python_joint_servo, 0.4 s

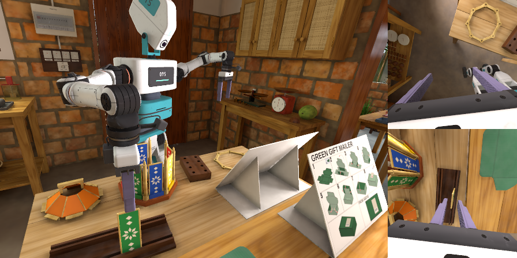R joints 86 58 -77 51 -97 96 -62, 519 -555 191, -1 1 -100, 81 -58 -1, 32. L joints -15 109 29 117 -67 94 -145, 350 375 300, 0 0 -100, 0 -100 0, 128. Torso joints 366. Base. Camera 849 -808 538, -48 80 -35, 84 53 6
right.servo_j([1.496, 1.020, -1.346, 0.891, -1.697, 1.682, -1.089])
right.gripper.move(0.032)
left.servo_j([-0.254, 1.900, 0.512, 2.044, -1.177, 1.632, -2.530])
left.gripper.move(0.128)
torso.move(0.366)
base.move(0.000, 0.000, 0.000)

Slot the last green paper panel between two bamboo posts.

right.servo_j([1.501, 1.002, -1.350, 0.842, -1.709, 1.670, -1.159])
